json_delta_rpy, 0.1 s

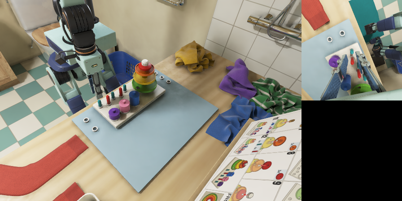R 345 -124 123, 0 1 -100, -99 15 0, 28. Base. Camera 839 -351 634, -46 50 -74, 70 71 4

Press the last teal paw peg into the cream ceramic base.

{"arm": {"position": {"x": 0.9, "y": -4.0, "z": 7.1}, "grip": 0.49}}
